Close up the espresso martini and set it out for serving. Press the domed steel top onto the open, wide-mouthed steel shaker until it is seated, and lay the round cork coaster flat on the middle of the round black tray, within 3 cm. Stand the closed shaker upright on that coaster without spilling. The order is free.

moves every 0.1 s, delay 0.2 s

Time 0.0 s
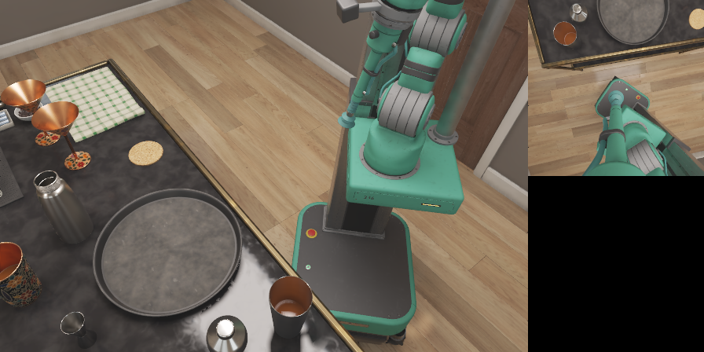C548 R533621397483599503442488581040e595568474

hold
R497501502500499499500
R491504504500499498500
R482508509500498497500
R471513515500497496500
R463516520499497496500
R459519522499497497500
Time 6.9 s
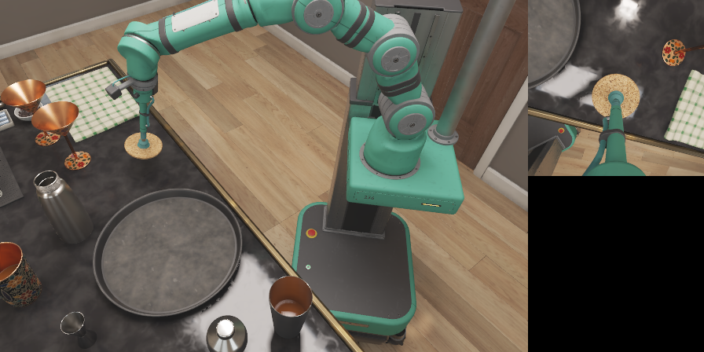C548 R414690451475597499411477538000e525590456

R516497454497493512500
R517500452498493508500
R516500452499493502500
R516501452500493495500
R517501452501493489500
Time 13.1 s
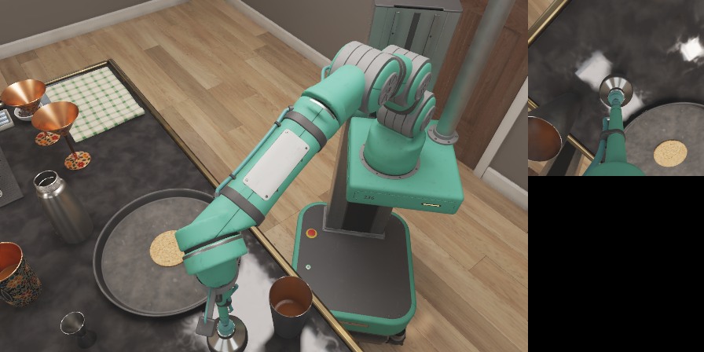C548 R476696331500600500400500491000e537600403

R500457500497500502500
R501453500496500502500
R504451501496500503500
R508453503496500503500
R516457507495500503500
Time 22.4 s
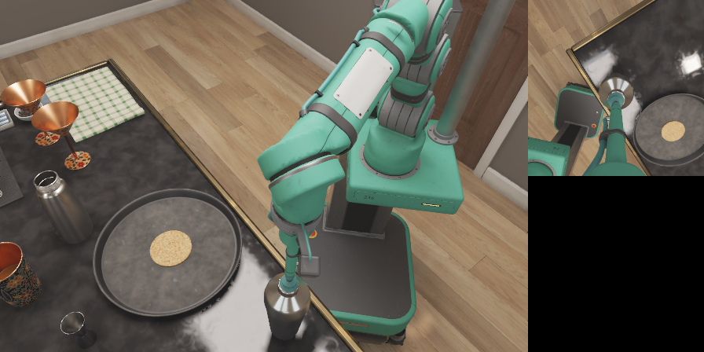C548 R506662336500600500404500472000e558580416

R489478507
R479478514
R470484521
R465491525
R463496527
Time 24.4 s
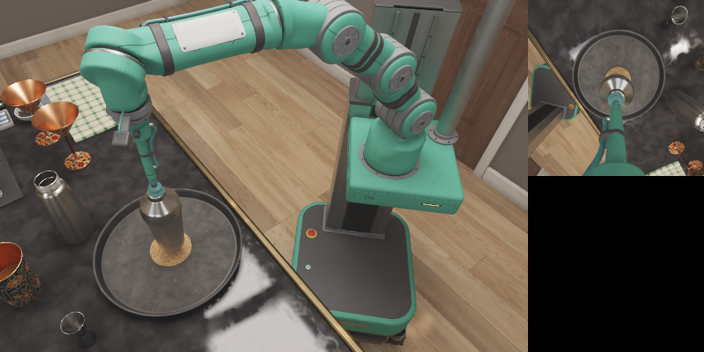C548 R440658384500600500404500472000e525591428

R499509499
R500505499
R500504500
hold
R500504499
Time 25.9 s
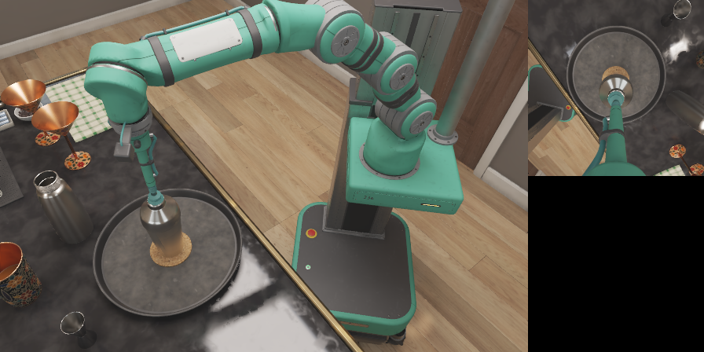C548 R439663384499600499404499472040e525592428

R508467504494500513500
R511469505493500514500
R513473506493500513500
R515480508493500513500
R516485508493500513500
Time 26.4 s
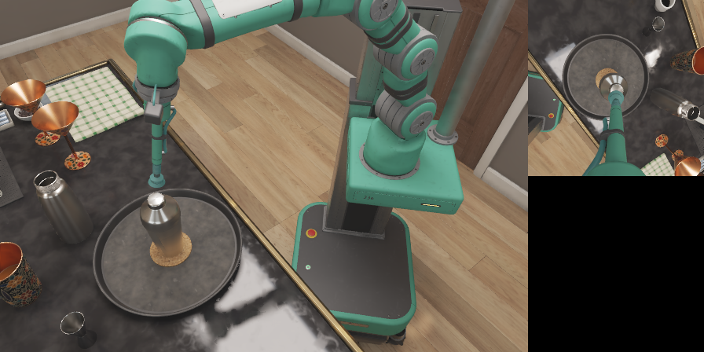C548 R443648386479597489406477473040e541579436

R514488507494500512500
R509493505495500510500
R504497502497500506500
hold
hold
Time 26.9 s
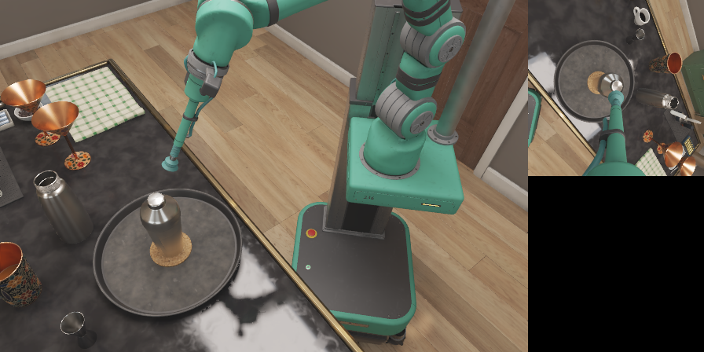C548 R449642389459589479414455477040e565570449

hold
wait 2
Re501489500
R501498501
hold
hold
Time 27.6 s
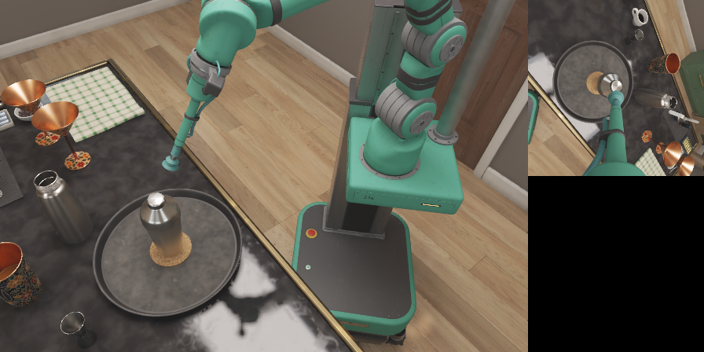C548 R449642389458588479414454477040e567570449

hold
hold
hold
hold
hold
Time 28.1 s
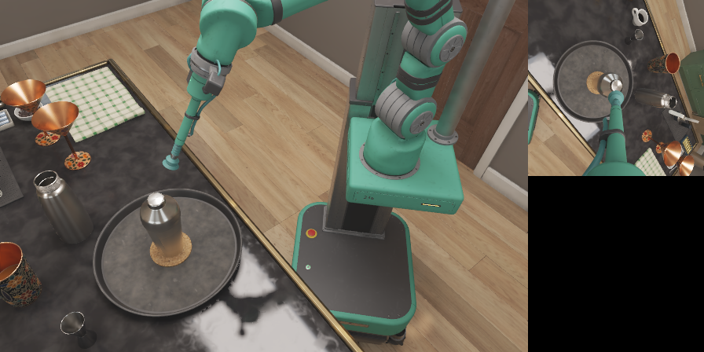C548 R449642390458588479414454477040e567570450

hold
hold
hold
hold
hold
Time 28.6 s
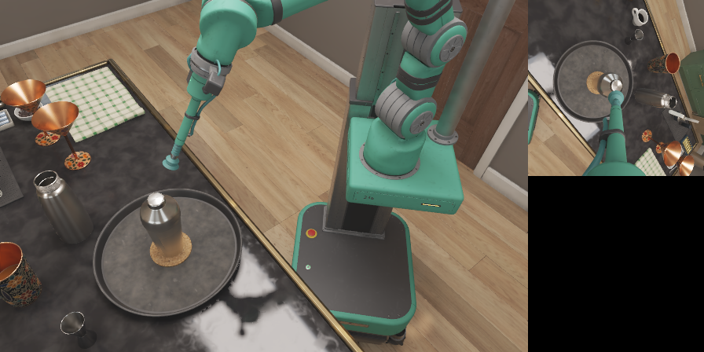C548 R449642390458588479414454477040e567570450

done
